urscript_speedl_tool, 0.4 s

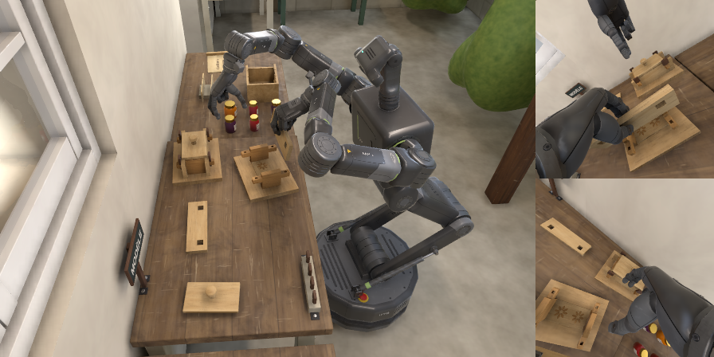R -135 784 1167, 29 95 -4, -94 28 -17, 82, tips 15 -2 124, 24 95 125, 6 95 125, -10 40 66, -22 39 59. L 40 841 1126, -20 98 -1, 95 19 23, 9, tips 15 -34 125, 24 -57 125, 5 -57 125, -10 -43 56, -22 -42 51. Base. Camera 1035, -1 69 72, 100 1 0

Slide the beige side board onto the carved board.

speedl(in_tool([0.000, 0.000, 0.000, 0.00, 0.00, 0.00]), a=5) # right
rq_move(37) # right
set_thumb([0.000, 0.000, 0.000]) # right
set_index([0.000, 0.000, 0.000]) # right
set_middle([0.000, 0.000, 0.000]) # right
set_ring([0.000, 0.000, 0.000]) # right
set_little([0.000, 0.000, 0.000]) # right
speedl(in_tool([-0.005, 0.085, 0.152, -0.39, -0.09, -0.07]), a=5) # left
rq_move(255) # left
set_thumb([0.000, 0.000, 0.000]) # left
set_index([0.000, 0.000, 0.000]) # left
set_middle([0.001, 0.002, -0.003]) # left
set_ring([0.000, 0.000, 0.000]) # left
set_little([0.000, 0.000, 0.000]) # left
set_base([0.000, 0.000, 0.000])
